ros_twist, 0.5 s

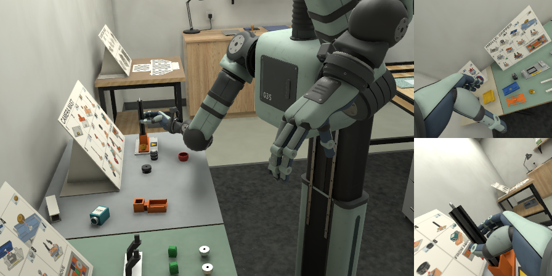R 267 -645 120, 92 -39 -2, -39 -92 7, 32, tips 13 16 105, 18 61 105, 4 62 106, -11 62 102. L 397 397 442, 0 0 -100, -100 0 0, 81, tips 13 10 103, 18 -89 104, 3 -89 105, -11 -90 102. Base. Camera 750 774 710, -43 -80 -42, -87 49 -3

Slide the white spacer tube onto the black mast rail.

right_twist: {linear: {x: -0.051, y: 0.088, z: 0.080}, angular: {x: 0.19, y: -0.38, z: -0.46}}
right_gripper: {position: 0.040}
right_thumb: {thumb_x: 0.000, thumb_y: -0.006, thumb_z: 0.000}
right_index: {index_x: 0.001, index_y: 0.008, index_z: 0.000}
right_middle: {middle_x: 0.000, middle_y: 0.010, middle_z: 0.000}
right_ring: {ring_x: 0.000, ring_y: 0.008, ring_z: 0.000}
left_twist: {linear: {x: -0.001, y: 0.001, z: 0.000}, angular: {x: 0.00, y: 0.00, z: 0.00}}
left_gripper: {position: 0.081}
left_thumb: {thumb_x: 0.000, thumb_y: 0.000, thumb_z: 0.000}
left_index: {index_x: 0.000, index_y: 0.000, index_z: 0.000}
left_middle: {middle_x: 0.000, middle_y: 0.000, middle_z: 0.000}
left_ring: {ring_x: 0.000, ring_y: 0.000, ring_z: 0.000}
cmd_vel: {linear: {x: 0.000, y: 0.000}, angular: {z: 0.000}}
